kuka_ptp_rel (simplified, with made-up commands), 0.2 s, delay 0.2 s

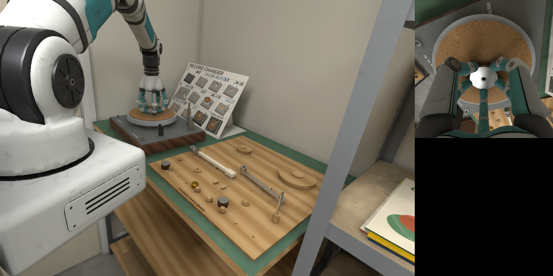R joints -29 58 61 0 60 122, 667 333 102, 0 0 -100, -5 -100 0, 47, tips 0 -31 146, 31 -10 146, 19 25 146, -19 26 146, -31 -10 145. Torso joints 755. Base. Camera -91 -348 436, 81 43 -41, 50 -86 8

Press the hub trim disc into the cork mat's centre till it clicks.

PTP_REL {A1 -0.02, A2 0.43, A3 -0.16, A4 -0.01, A5 -0.25, A6 0.03}
GRIP(32.3)
